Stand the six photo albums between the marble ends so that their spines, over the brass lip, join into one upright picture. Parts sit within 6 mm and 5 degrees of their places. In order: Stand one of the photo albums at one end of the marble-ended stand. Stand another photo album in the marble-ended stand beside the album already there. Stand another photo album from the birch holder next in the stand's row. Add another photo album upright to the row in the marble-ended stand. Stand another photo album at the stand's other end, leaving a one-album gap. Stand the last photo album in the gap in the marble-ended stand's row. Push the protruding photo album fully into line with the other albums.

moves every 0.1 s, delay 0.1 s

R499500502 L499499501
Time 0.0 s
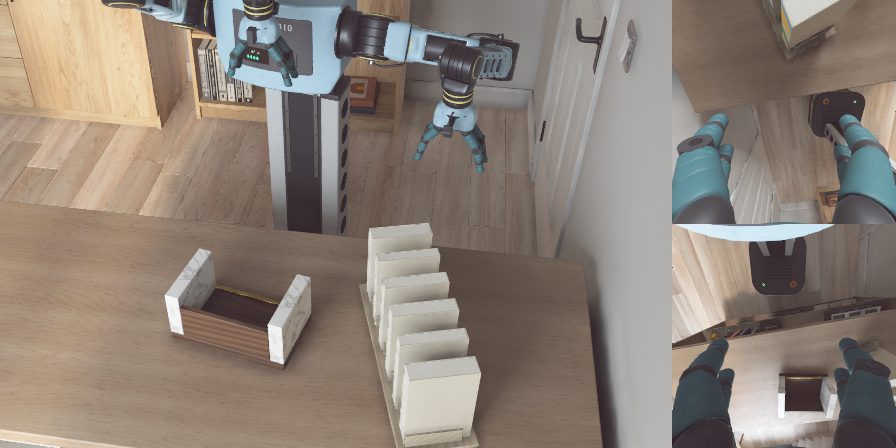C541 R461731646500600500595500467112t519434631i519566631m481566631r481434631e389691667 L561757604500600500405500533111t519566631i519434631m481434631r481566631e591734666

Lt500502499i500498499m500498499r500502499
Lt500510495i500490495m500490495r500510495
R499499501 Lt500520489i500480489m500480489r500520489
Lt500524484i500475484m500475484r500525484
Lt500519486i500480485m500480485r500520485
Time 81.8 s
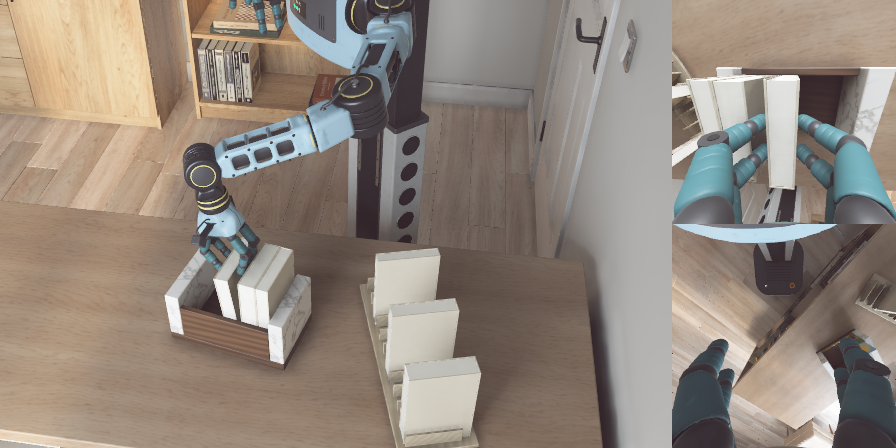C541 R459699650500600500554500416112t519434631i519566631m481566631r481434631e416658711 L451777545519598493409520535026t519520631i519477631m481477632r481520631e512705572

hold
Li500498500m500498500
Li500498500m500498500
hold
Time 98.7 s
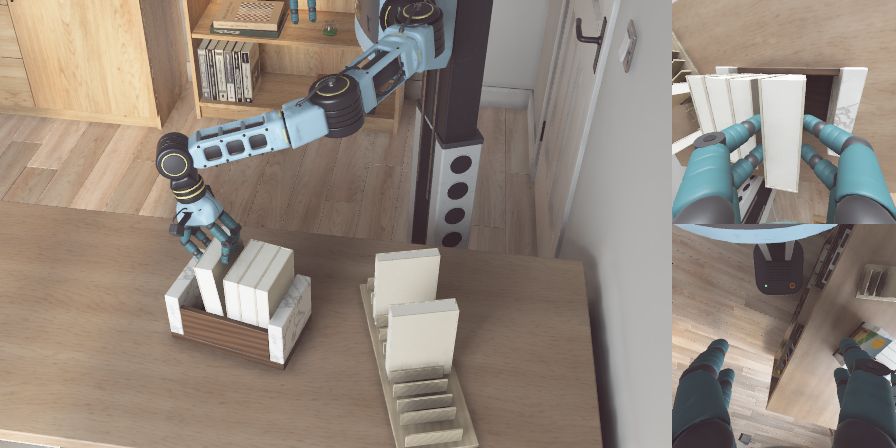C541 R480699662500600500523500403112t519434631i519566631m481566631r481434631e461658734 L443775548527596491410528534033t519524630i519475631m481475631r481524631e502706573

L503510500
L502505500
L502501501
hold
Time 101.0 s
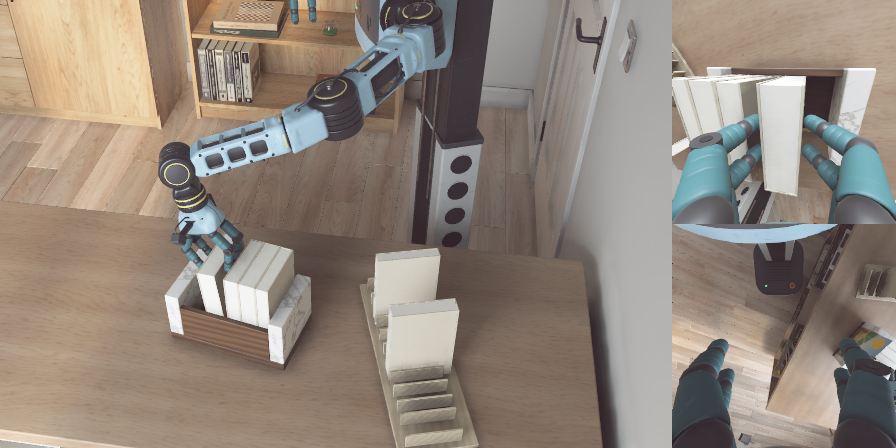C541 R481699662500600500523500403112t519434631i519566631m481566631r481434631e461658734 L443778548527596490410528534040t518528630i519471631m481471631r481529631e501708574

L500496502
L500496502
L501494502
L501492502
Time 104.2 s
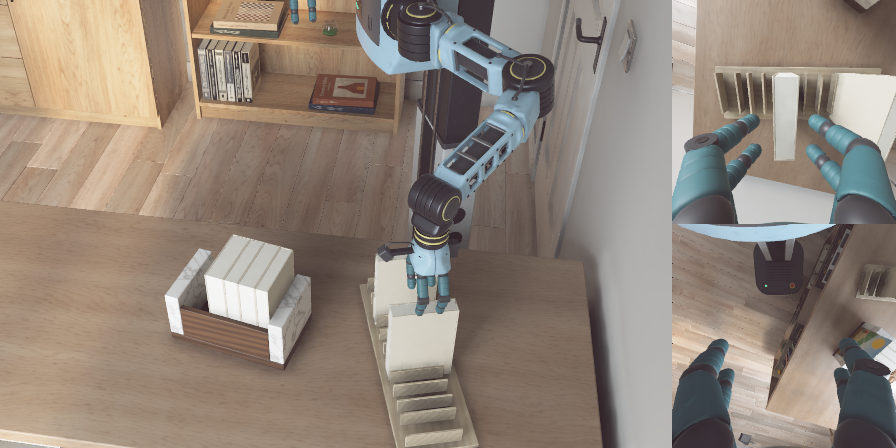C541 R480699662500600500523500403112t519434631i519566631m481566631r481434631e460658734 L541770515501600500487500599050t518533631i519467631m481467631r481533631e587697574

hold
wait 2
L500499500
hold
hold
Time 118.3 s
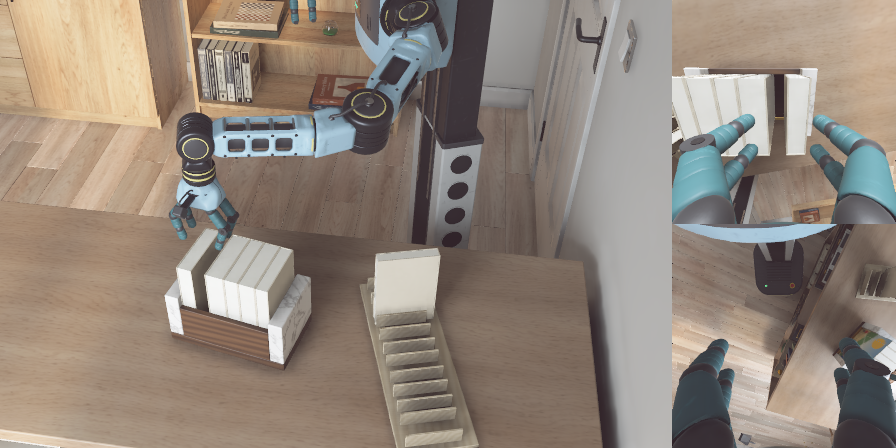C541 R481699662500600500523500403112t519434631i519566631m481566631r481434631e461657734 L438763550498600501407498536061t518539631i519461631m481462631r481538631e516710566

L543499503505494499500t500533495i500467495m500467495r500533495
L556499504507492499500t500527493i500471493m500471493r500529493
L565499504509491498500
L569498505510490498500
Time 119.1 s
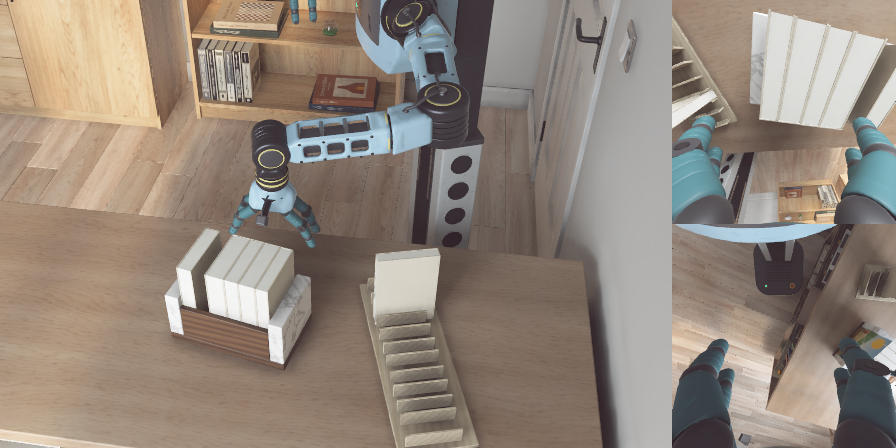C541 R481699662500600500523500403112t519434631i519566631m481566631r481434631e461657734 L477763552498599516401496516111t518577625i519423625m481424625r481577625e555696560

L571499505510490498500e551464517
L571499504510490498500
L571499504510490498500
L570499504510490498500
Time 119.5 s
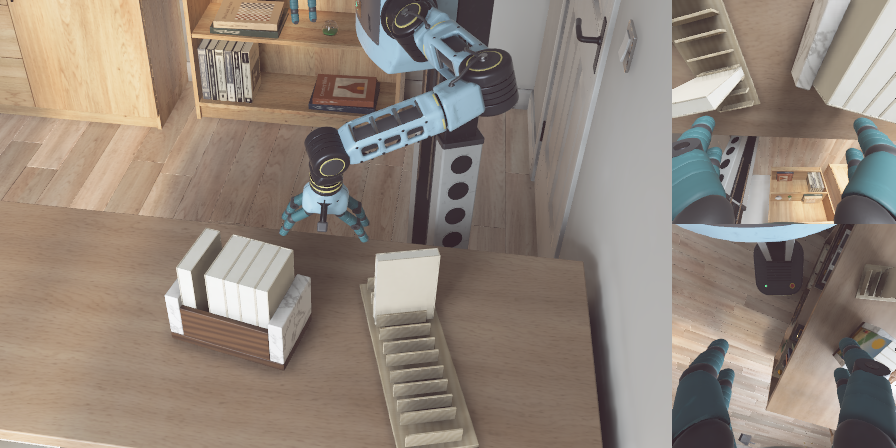C541 R481699662500600500523500403112t519434631i519566631m481566631r481434631e461657734 L501763554497596526400496504111t518577624i519423625m481423625r481577625e572684567

L570499505510489497500
L568501505509489497500
L561506504508491498500e524489522
L549511504506493499500
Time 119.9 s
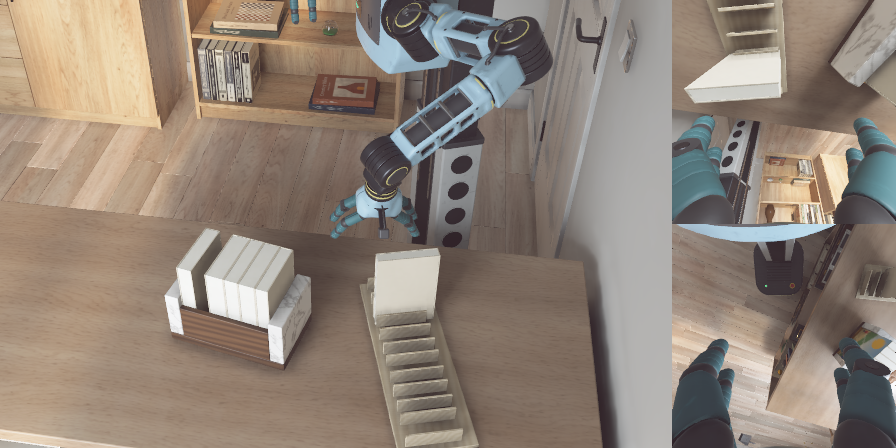C541 R481699662500600500523500403112t519434631i519566631m481566631r481434631e460658734 L524763555495593536400499491111t518577624i519423625m481423625r481577625e584676576

L532515503504496499500
L517515502
L507510501
hold
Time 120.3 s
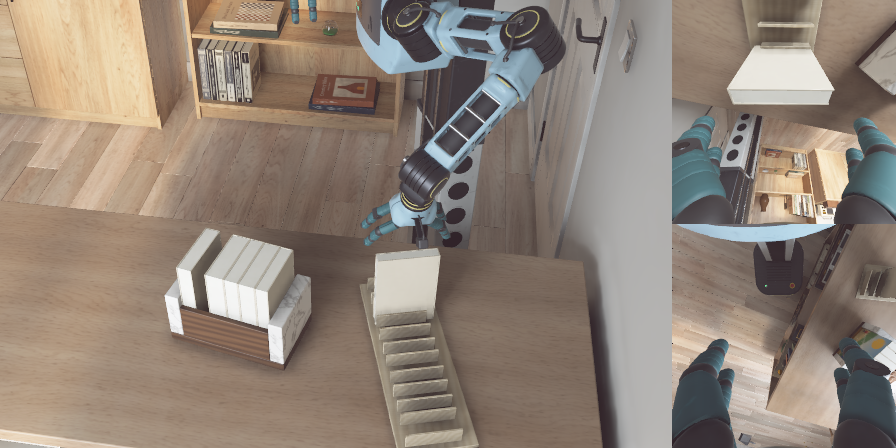C541 R481699662500600500523500403112t519434631i519566631m481566631r481434631e461658734 L535767556494591540401499486111t518577624i519423625m481423625r481577625e586676578

hold
hold
hold
hold
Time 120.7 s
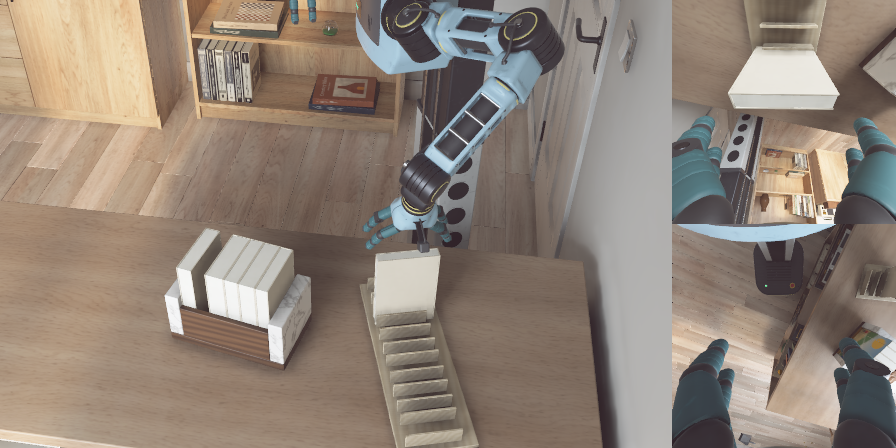C541 R481699662500600500523500403112t519434631i519566631m481566631r481434631e461658734 L535768556494591540401500486111t518577624i519423625m481423625r481577625e586676578

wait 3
L500500501
hold
L500500501
hold
hold
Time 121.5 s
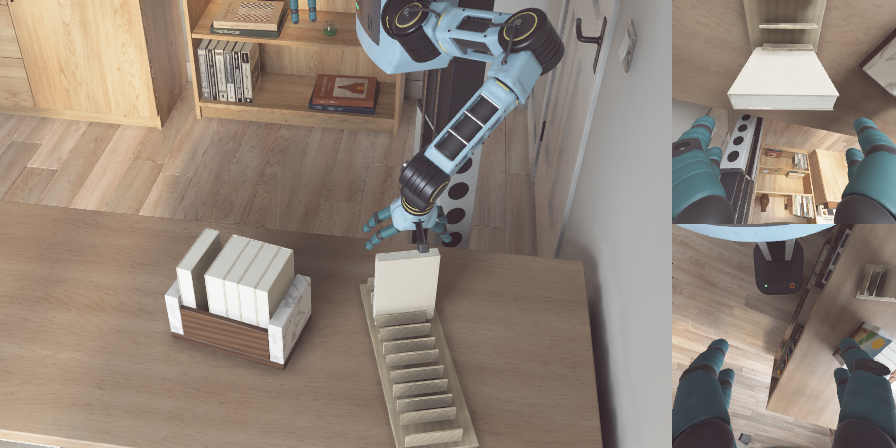C541 R481699662500600500523500403112t519434631i519566631m481566631r481434631e461658734 L535769556495591540401500486111t518577624i519423625m481423625r481577625e585676577

L500507501
L500515501
L501522501
L501522501
L501517501
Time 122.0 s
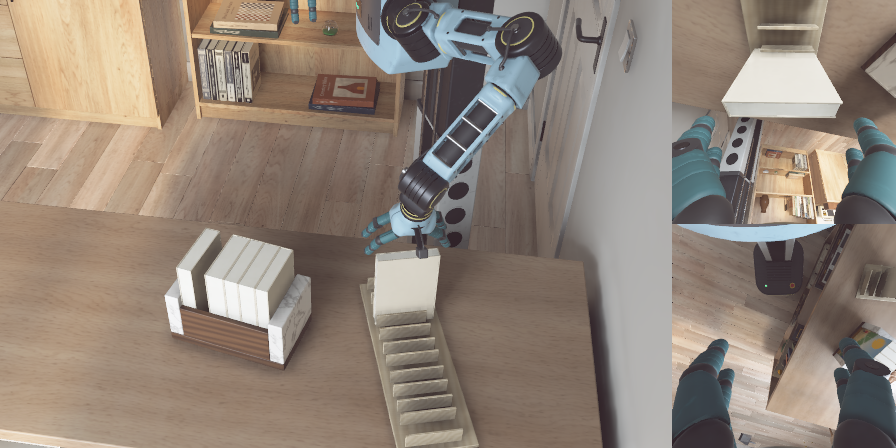C541 R481699662500600500523500403112t519434631i519566631m481566631r481434631e461658734 L535774556495591541401500486111t518577624i519423625m481423625r481577625e583679575

L500510502
L501504502
hold
hold
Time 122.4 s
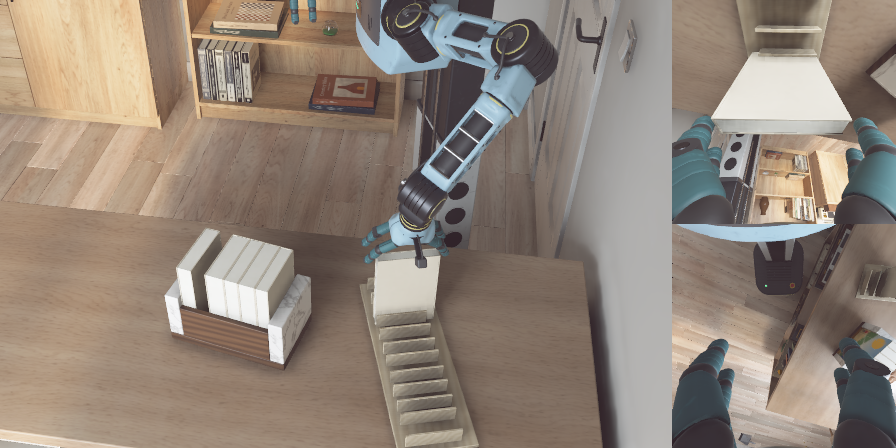C541 R481699662500600500523500403112t519434631i519566631m481566631r481434631e461658734 L535778556495591541401500486111t518577624i519423625m481423625r481577625e582680574

hold
Lt500489507i500514506m500512506r500487506
hold
Lt500488505m500512505r500488505
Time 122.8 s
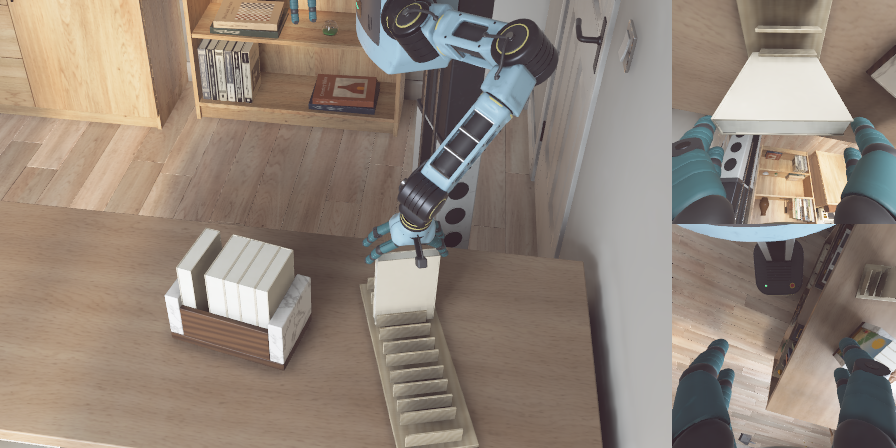C541 R481699662500600500523500403112t519434631i519566631m481566631r481434631e461658734 L535778556495591540401500486111t518571629i519428627m481430629r481569629e582680574

Lt500499500i500498499m500510502r500492502
Lm500515501r500485501
Lt500501500m500513501
Li500499500m500512500r500488500
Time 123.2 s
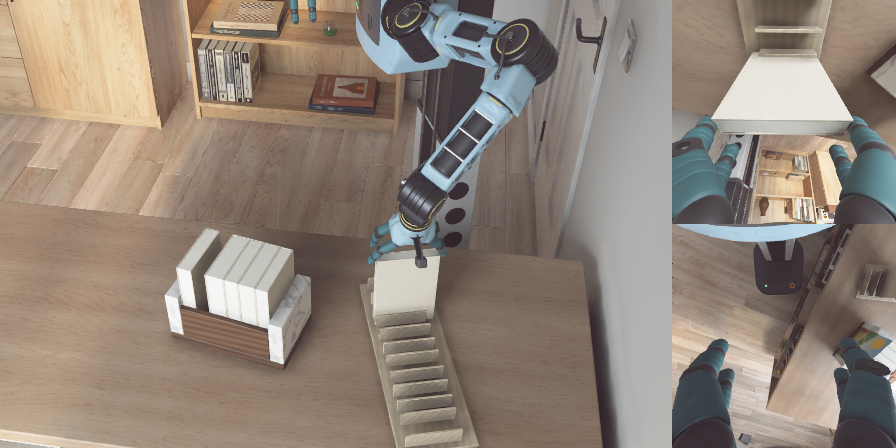C541 R481699662500600500523500403112t519434631i519566631m481566631r481434631e461658734 L535778556495591540401500486111t518571628i519426626m481445631r481555631e582680574

Lm500512500r500488500
Lm500511500r500488500
Lm500512500r500488500
Lm500512500r500488500
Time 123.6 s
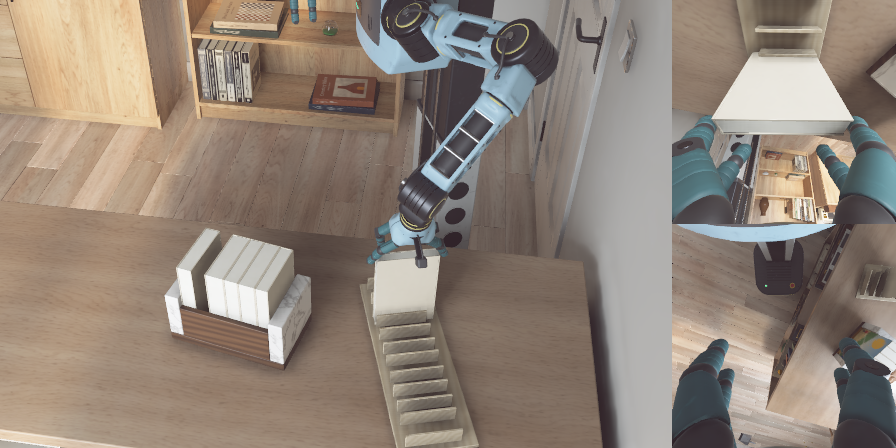C541 R481699662500600500523500403112t519434631i519566631m481566631r481434631e461658734 L535778556494591540401500486111t518572628i519425626m481458631r481542631e582680574

Lt500492503i500510504m500506500r500494500
Lt500481506i500527508m500519497r500481497
Lt500471507i500543509m500531492r500468492
Lt500469506i500546507m500532490r500468490
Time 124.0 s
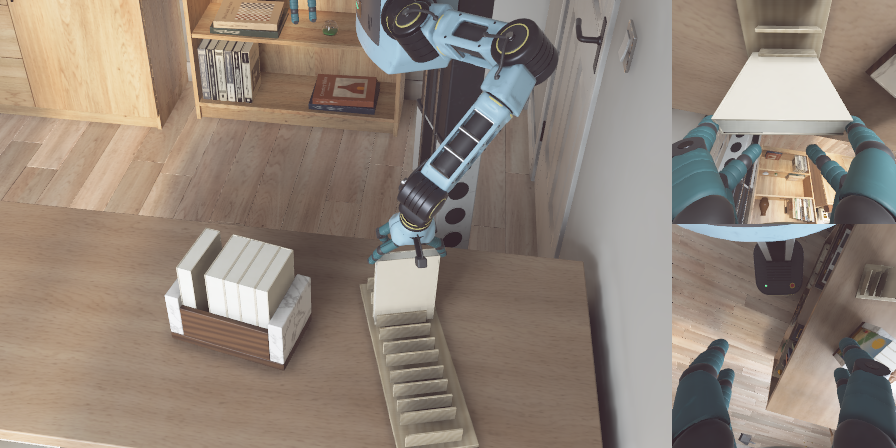C541 R481699662500600500523500403112t519434631i519566631m481566631r481434631e461658734 L535778556494591540401500486111t518568630i519428628m481477629r481523629e582680574

Lt500465506i500551507m500525490r500475490
Lm500511495r500489495
Lm500504499r500496499
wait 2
L501496501
L501491501
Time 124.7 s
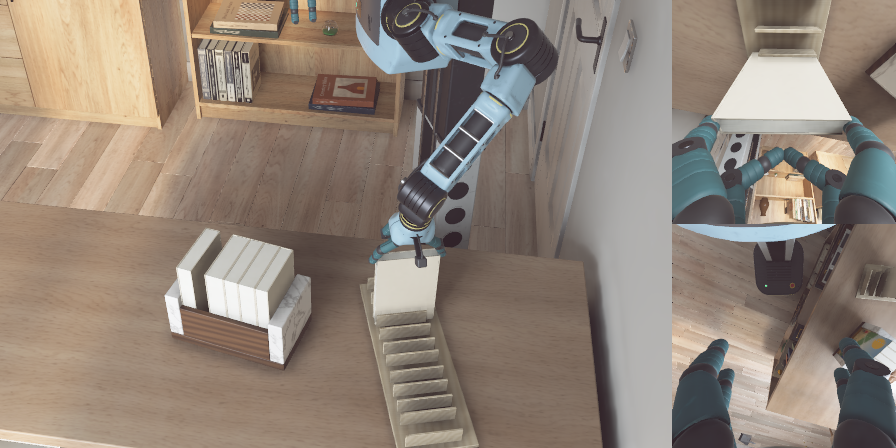C541 R481699662500600500523500403112t519434631i519566631m481566631r481434631e461658734 L535778556495591540401500487111t518567630i519428628m481493624r481506624e582679574

L501481501
L501471502
L501461502e511491512
L500455501
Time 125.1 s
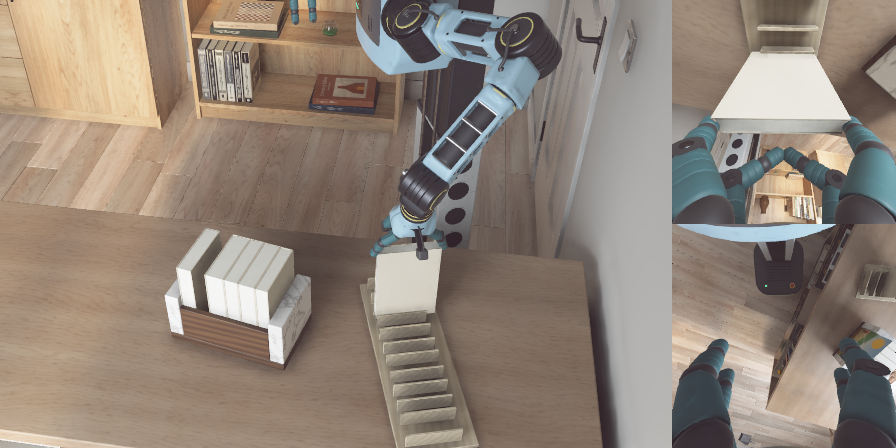C541 R481699661500600500523500403112t519434631i519566631m481566631r481434631e461658734 L535769556495591540401500486111t518566630i519428628m481493624r481506624e585676577

L500452501
L501451501
L501451501i500553507
L501453501501501500500t500480494i500532491m500510495r500490495
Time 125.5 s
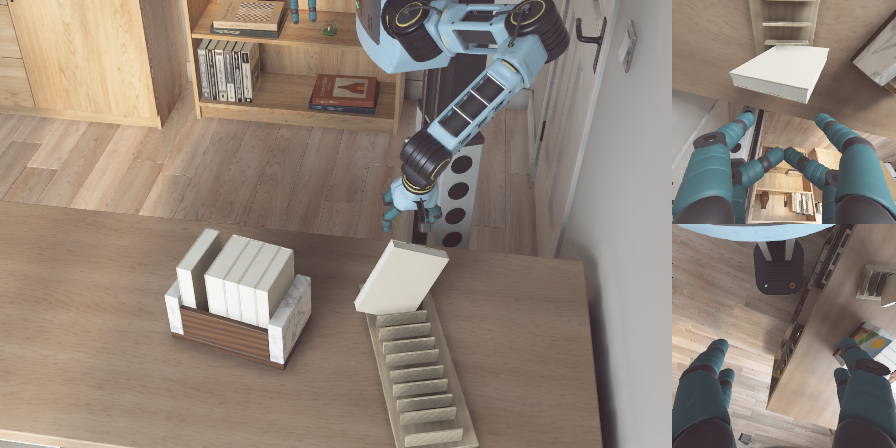C541 R481699662500600500523500403112t519434631i519566631m481566631r481434631e460657734 L535755556495592540401500486052t518537636i519468636m481493624r481506624e588673581

L500454501t500517496i500494496m500473507r500527507
L501468501t500509497i500487497m500473507
L501483502t500500499i500487500m500479506r500522506
Lt500492498i500492499m500488501r500512501
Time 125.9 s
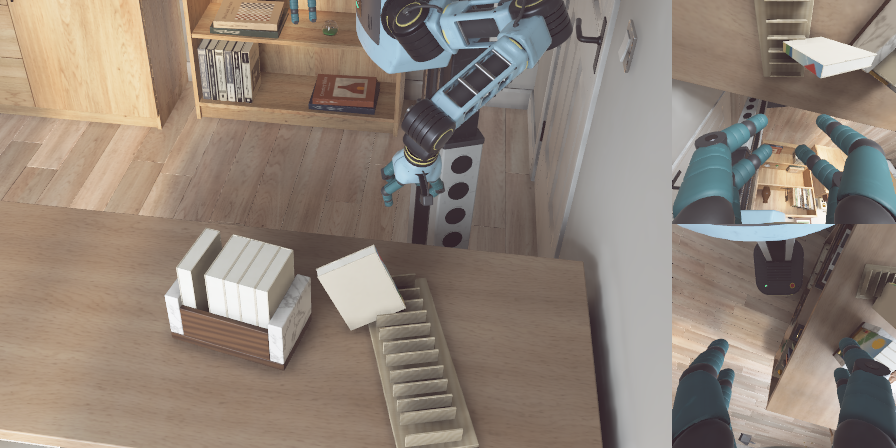C541 R481699662500600500523500403112t519434631i519566631m481566631r481434631e460657734 L535740556495592540401500487052t518539632i519471632m481472631r481528631e590669586

Lt500494499
L501499501500500500500i500497500
Lr500502500
hold
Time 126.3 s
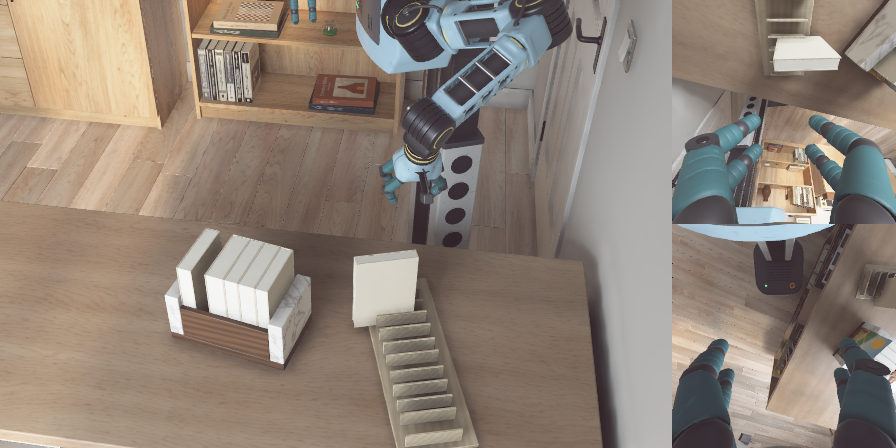C541 R481699661500600500523500403112t519434631i519566631m481566631r481434631e460657734 L535740556495591540401500487049t518533631i519468631m481467631r481532631e590669586

B500497504
B502488516
B504477531
B506466544
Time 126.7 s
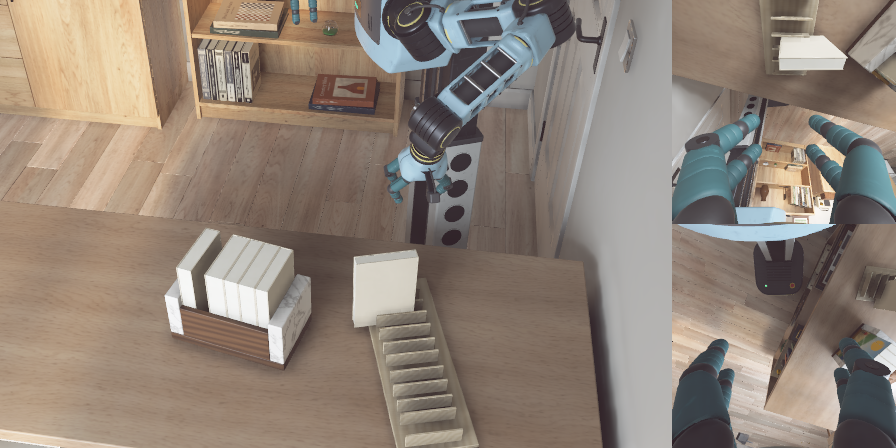C541 R480699662500600501528501404112t519434631i519566631m481566631r481434631e456658735 L540741559493591540402500482050t518533631i519467631m481467631r481533631e593669593

B508458555
B510452564
B510448569
L500501499 B511448570
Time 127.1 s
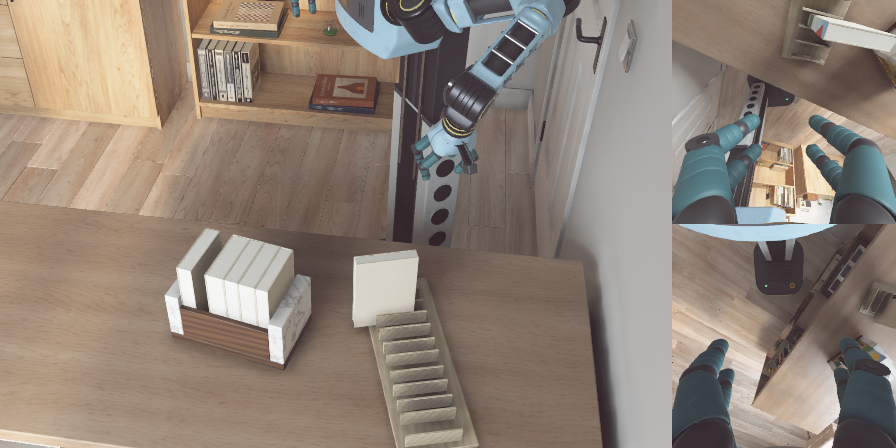C541 R477699670500600500543500410112t519434631i519566631m481566631r481434631e444658736 L552740577487591538406500467050t518533631i519467631m481467631r481533631e599669614

B511450567
B509454561
B507461552
B505471540
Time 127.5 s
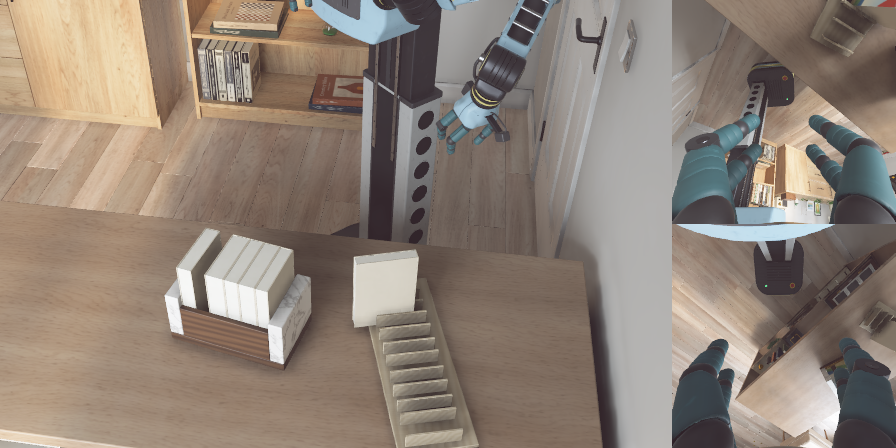C541 R472699676500600500561500421112t519434631i519566631m481566631r481434631e424657733 L565740602479591534415500447050t518533631i519467631m481467631r481533631e603669651

B503482525
B501492510
hold
hold
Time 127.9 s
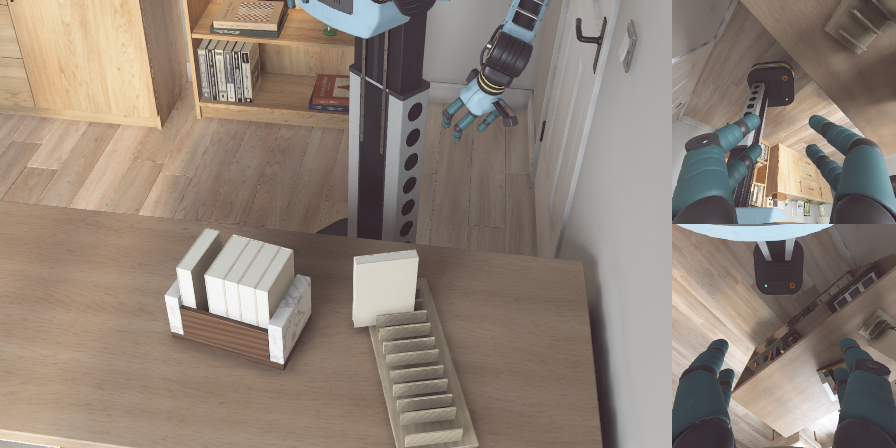C541 R471699677500600500565500424112t519434631i519566631m481566631r481434631e420657732 L567740607477591533418500443050t518533631i519467631m481467631r481533631e603669659

hold
hold
hold
hold
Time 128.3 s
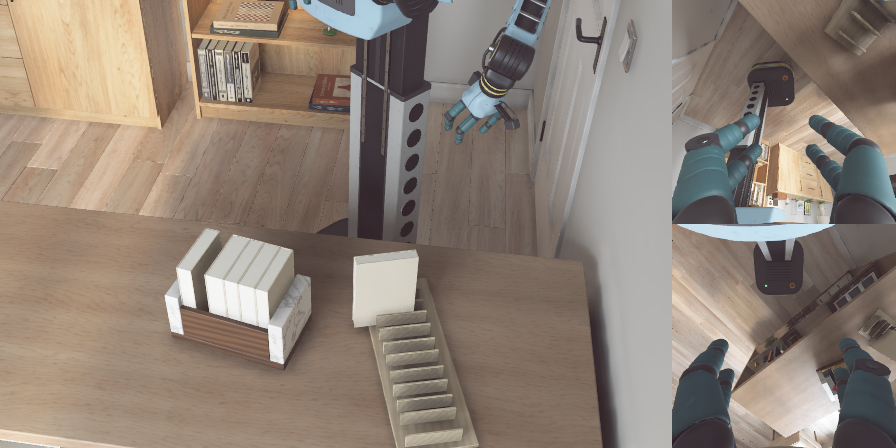C541 R471699677500600500565500424112t519434631i519566631m481566631r481434631e420657732 L567740607477591534418500443050t518533631i519467631m481467631r481533631e603669659

hold
hold
L497502495500496500500t500496500i500504500m500504500r500497500
L493504488500492500500t500495499i500508498m500508499r500492499
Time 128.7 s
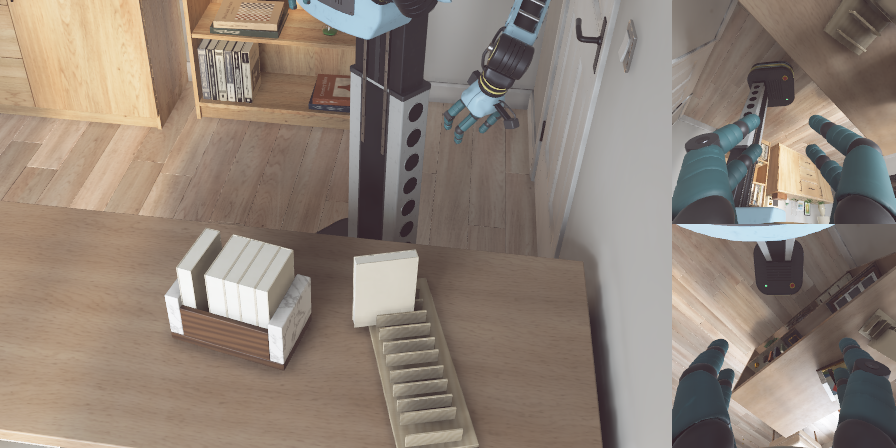C541 R471699676500600500565500424112t519434631i519566631m481566631r481434631e420657732 L567741606477591533418500442048t518533631i519468631m481467631r481533631e603669658

L487507479500486500500t500497500i500503500m500503500r500497500
L484510471500482500500t500493499i500511498m500510498r500489498
L482513466500479500500t500500501i500499501m500499501r500501501
L481514463499477501500
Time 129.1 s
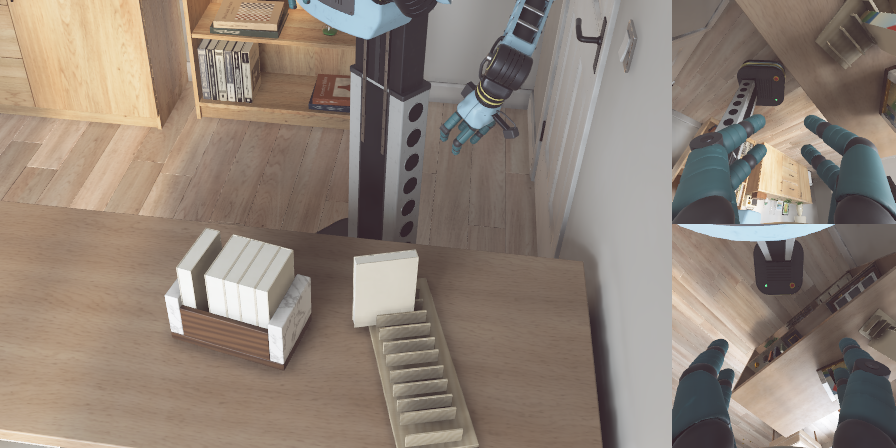C541 R471699677500600500565500424112t519434631i519566631m481566631r481434631e420657732 L563743599472591530428501430035t518527630i519475630m481474630r481525630e602670653

L480513462499476501500i500495501
L480513463499476500500
L479513463499476500500
L479513463499477500500
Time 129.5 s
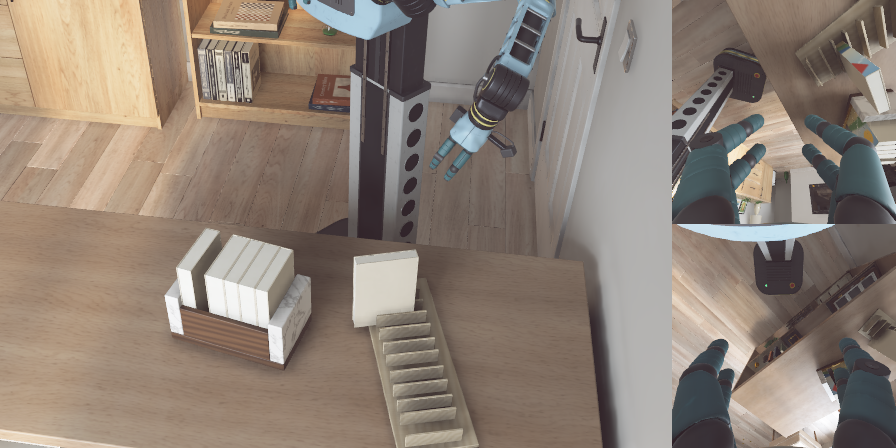C541 R471699677500600500565500424112t519434631i519566631m481566631r481434631e420657732 L556748585464591521450501413041t518529631i519471631m481471631r481529631e599674644

L479513462499477501500
L480513462499476501500
L480513462498476500500
L480513463498476500500
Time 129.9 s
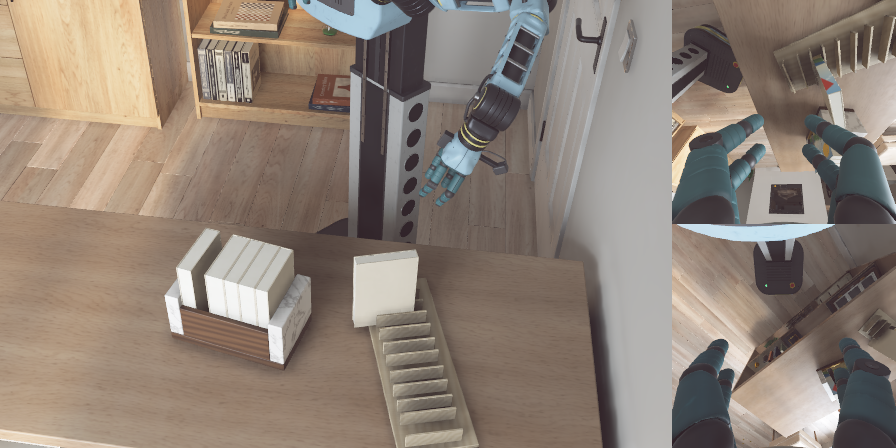C541 R471699676500600500565500424112t519434631i519566631m481566631r481434631e420657732 L548754569459591510480501402042t518529631i519471631m481471631r481529631e594680633

L480513466499476500500
L481514469499477501500
L483515474499480501500
L484516478499484500500
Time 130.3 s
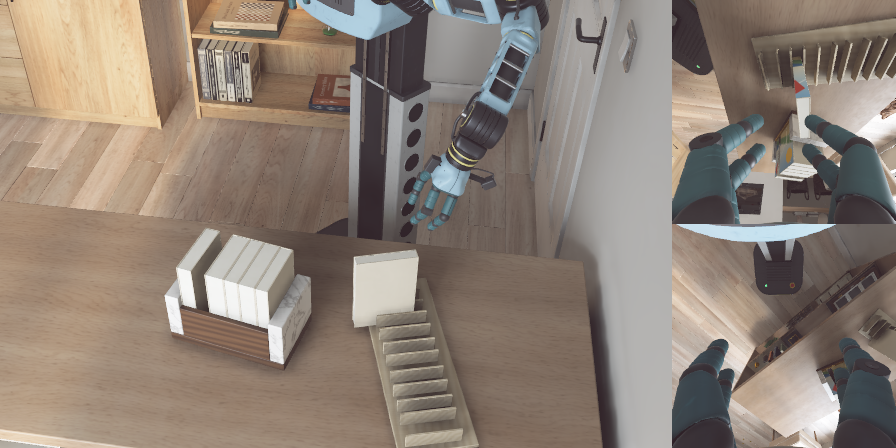C541 R471699677500600500565500424112t519434631i519566631m481566631r481434631e420657732 L541759557458591498506501400042t518529631i519471631m481471631r481529631e590686627

L485521483499490500500
L485525487
L488523492
L492516497
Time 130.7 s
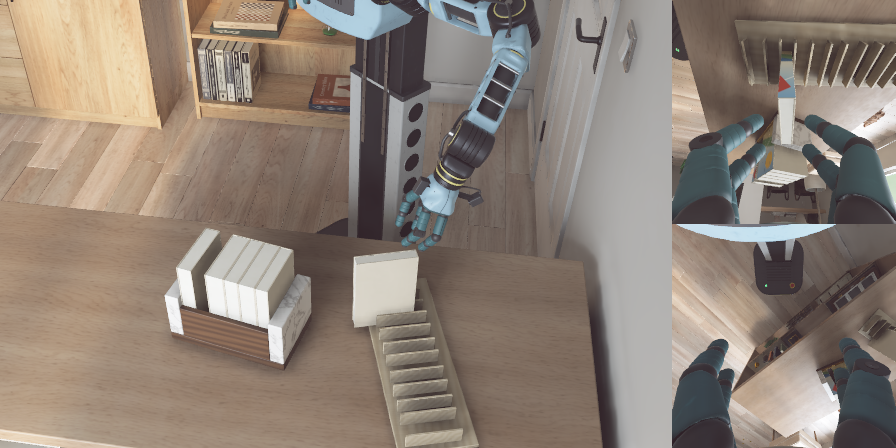C541 R471699677500600500565500424112t519434631i519566631m481566631r481434631e420657732 L536767552458590495515501401042t518529631i519471631m481471631r481529631e586692622

L496508500
hold
hold
hold
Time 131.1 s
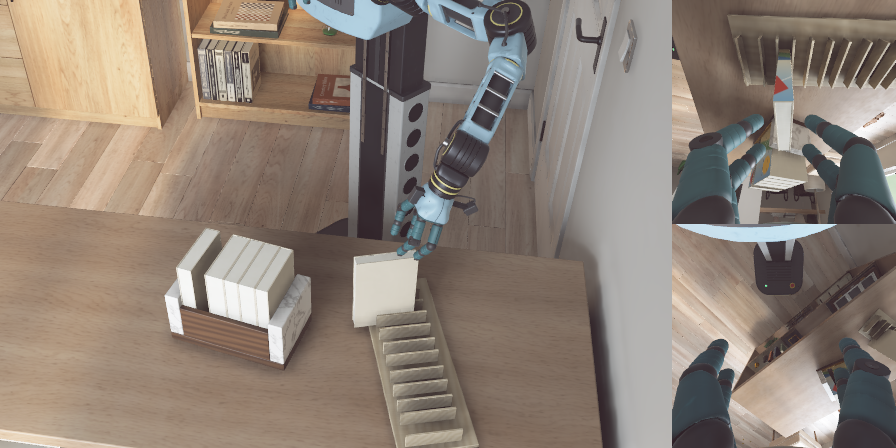C541 R471699677500600500565500424112t519434631i519566631m481566631r481434631e420657732 L535769551458590494515500401042t518529631i519471631m481471631r481529631e586693622

hold
L500507502499499500500
L499516502499498500500
L499522502
L500524501
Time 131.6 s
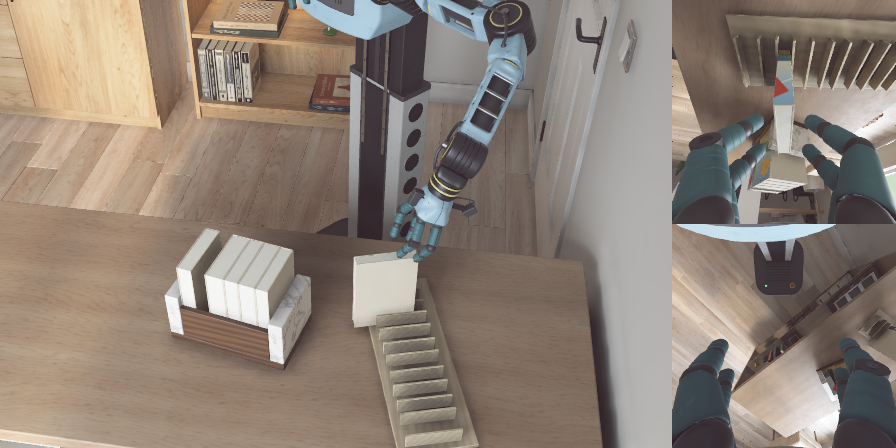C541 R471699677500600500565500424112t519434631i519566631m481566631r481434631e420657732 L535773551458590493516500401042t518529631i519471631m481471631r481529631e585695621

L500524501
L501522501
L500516502
L501509502500499499500
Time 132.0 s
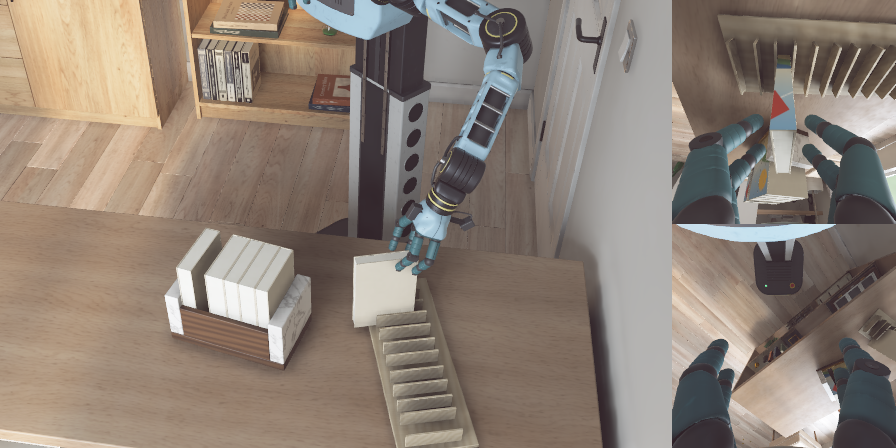C541 R471699676500600500565500424112t519434631i519566631m481566631r481434631e420657732 L535781551458590493516500401042t518529631i519471631m481471631r481529631e583698620

hold
hold
hold
hold
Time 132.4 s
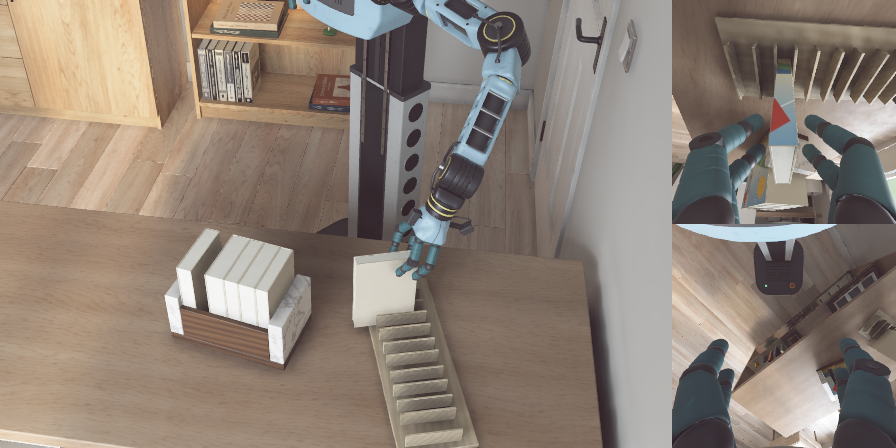C541 R471699677500600500565500424112t519434631i519566631m481566631r481434631e420657732 L535783551459591493517500401042t518529631i519471631m481471631r481529631e583699619

Lt500493500i500506500m500507500r500493500
Lt500487500i500512500m500513500r500487500
L500499502t500487500i500512500m500513500r500487500
Lt500498499i500503499m500503499r500497499
Lt500492497i500512496m500513496r500488496
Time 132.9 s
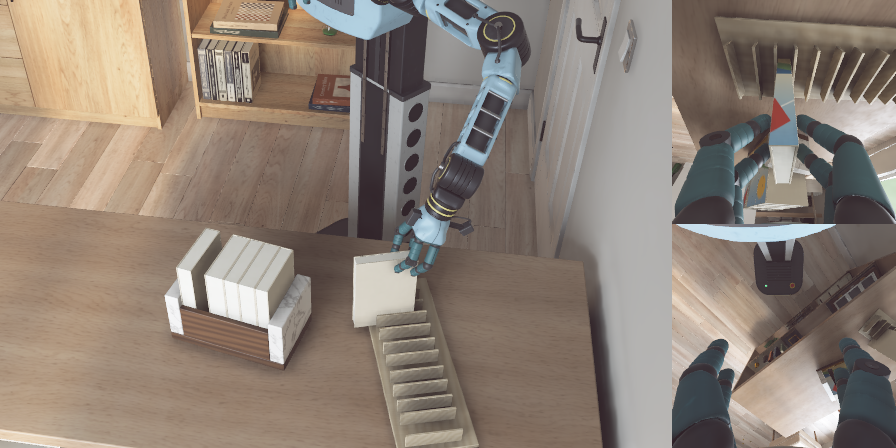C541 R471699677500600500565500424112t519434631i519566631m481566631r481434631e420657732 L535783551459591493517500401022t518519631i519480631m481480632r481519631e583699619

Lt500483492i500524489m500525488r500476488
L500499501t500476489i500534482m500535481r500466481
Lt500477489i500533482m500535480r500467481
Li500533481
hold
Lm500534480
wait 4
L501498502
hold
hold
L500497502
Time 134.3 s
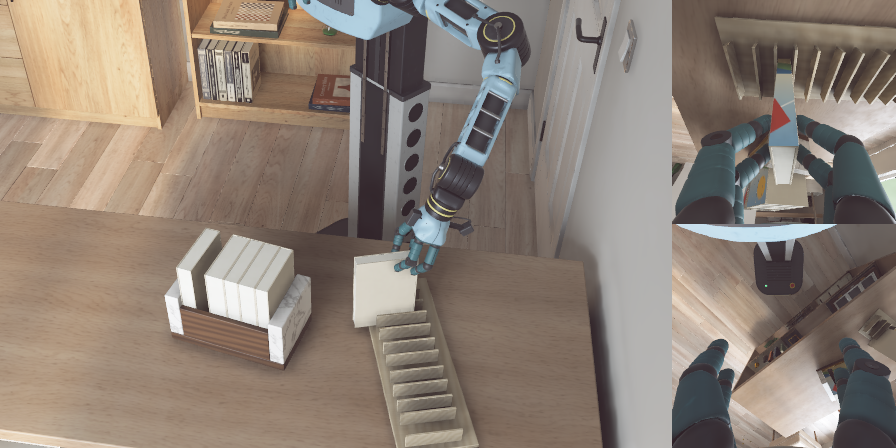C541 R471699676500600500565500424112t519434631i519566631m481566631r481434631e420657732 L535783551459591493517500401017t518516630i519483630m481483631r481516630e583699619

hold
hold
hold
L500492502
L500486502
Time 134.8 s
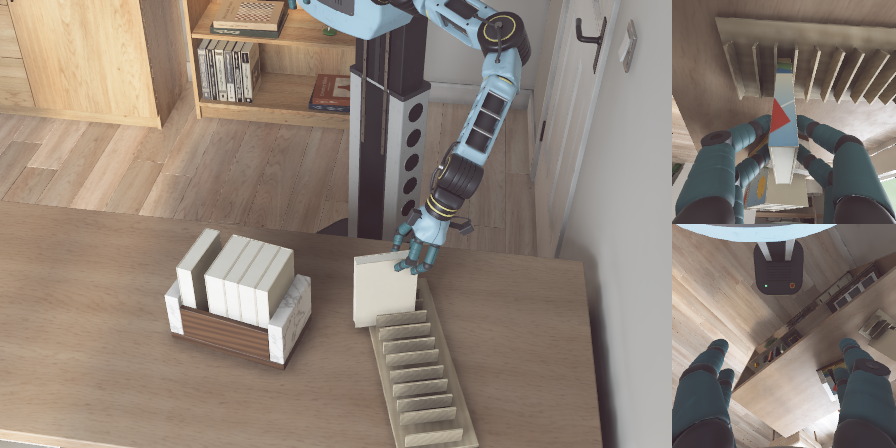C541 R471699676500600500565500424112t519434631i519566631m481566631r481434631e420657732 L535783551459591493517500401017t518516630i519483630m481483631r481517630e583699619

L500476502
L500468503
L496462507500494501500
L491461512500488500500
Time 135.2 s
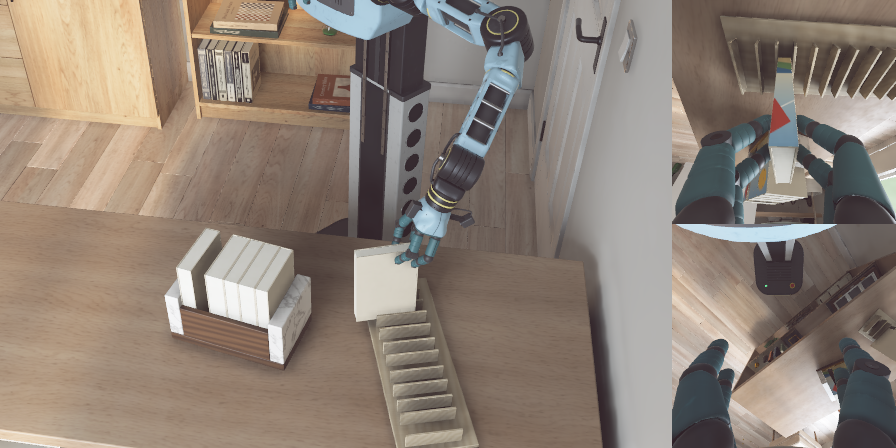C541 R471699676500600500565500424112t519434631i519566631m481566631r481434631e420657732 L535775552459591492518500402017t518516630i519483630m481483631r481517630e586693621

L482470521500482500500e512478513
L474480529501479500500
L467489535501478500500
L463494539501478500500
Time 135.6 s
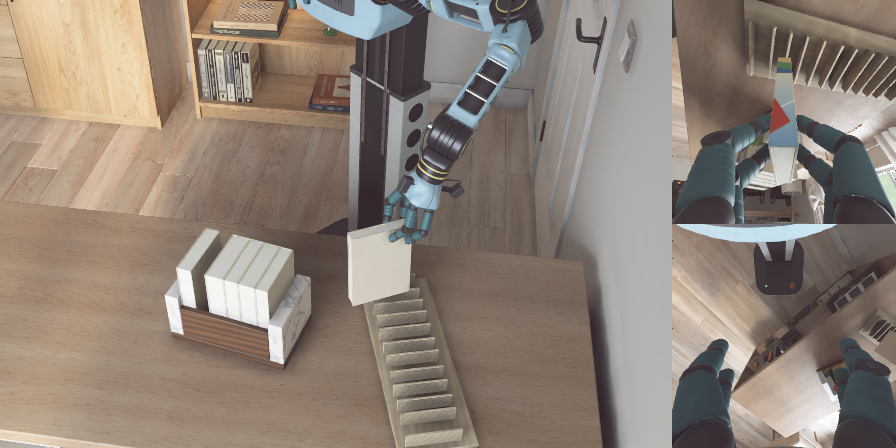C541 R471699677500600500565500424112t519434631i519566631m481566631r481434631e420657732 L528766558463591484538500408017t518516630i519483630m481483631r481516630e589685626

L461497541501479500500
L460498541501479500500
L458499538501479500500
L456500535501479500500
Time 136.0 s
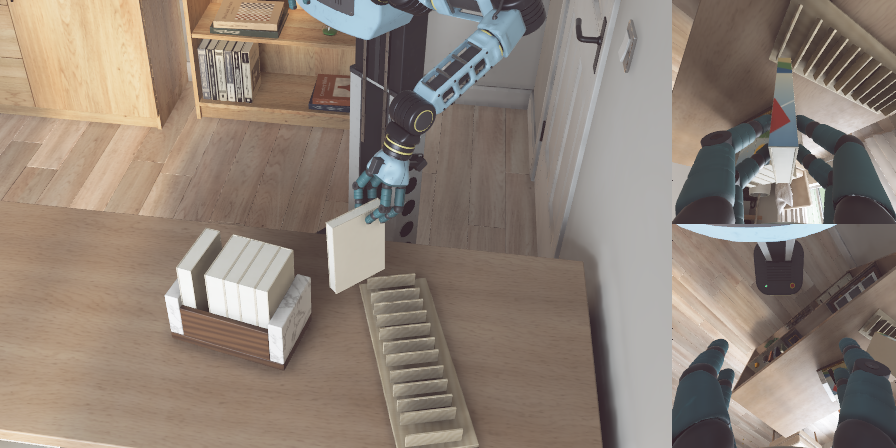C541 R471699676500600500565500424112t519434631i519566631m481566631r481434631e420657732 L515766571469592476561499421017t518516630i519483630m481483631r481516630e588683625

L454501530501481501500
L453502526501484501500
L451503522501487501500
L450504520501488500500e463564481
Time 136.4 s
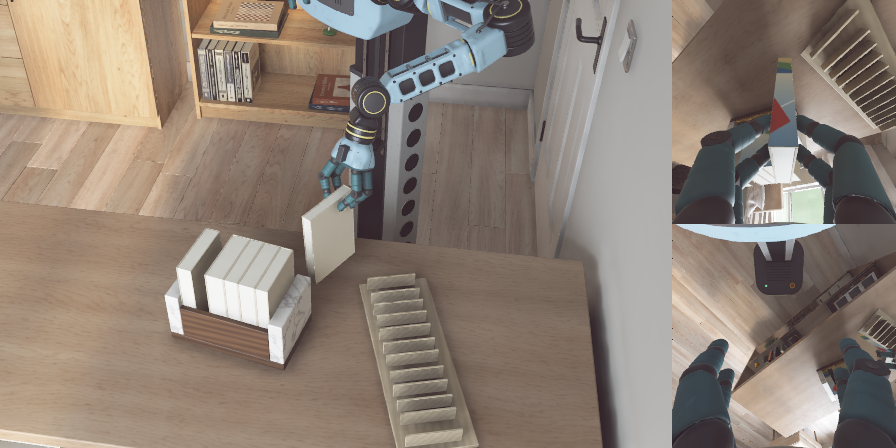C541 R471699677500600500565500424112t519434631i519566631m481566631r481434631e420657732 L501767580475593472575500434017t518516630i519483630m481483631r481516630e584693620

L448506518501488500500e455563484
L447506516500488500500e448557488
L447507516500489500500e443549492
L447507515500489500500e441541496
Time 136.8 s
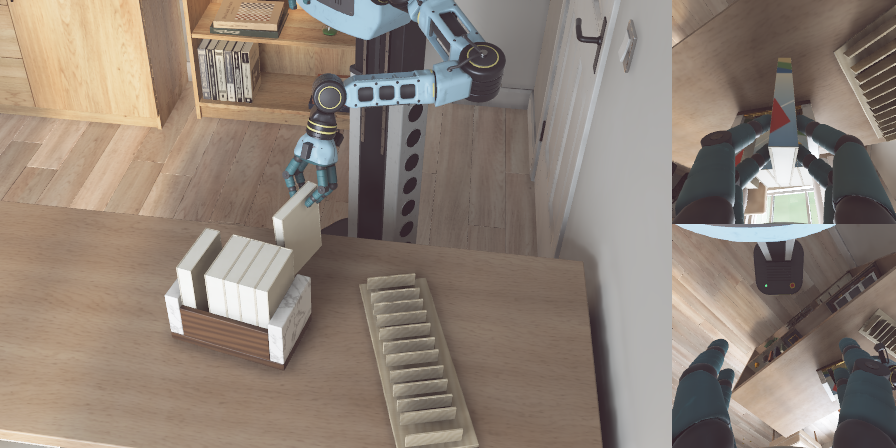C541 R471699676500600500565500424112t519434631i519566631m481566631r481434631e420657732 L481769586481593470585501448017t518516630i519483630m481483631r481516630e565719614

L449507515501490500500e441532499
L453507514501490500500e444525502
L460505513500492500500e451517503
L468504511500493500500e460511504
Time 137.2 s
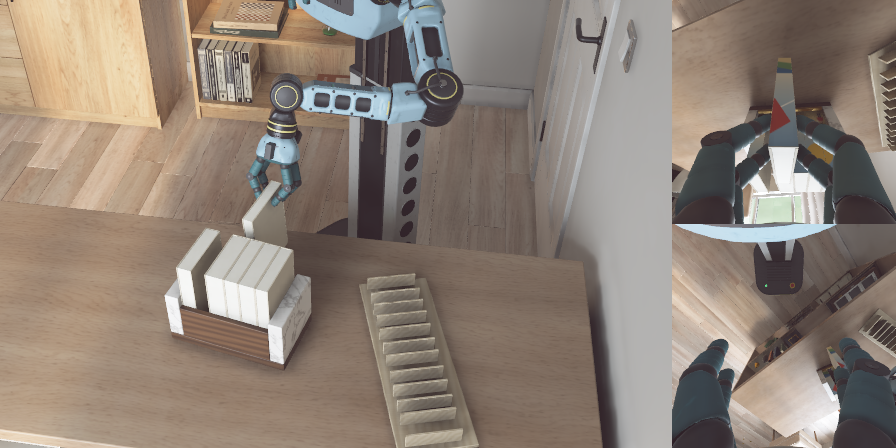C541 R471699676500600500565500424112t519434631i519566631m481566631r481434631e420657732 L464773591485594470591501459017t518516630i519483630m481483631r481516630e546729614

L478502508
L486501505499497500500
hold
hold
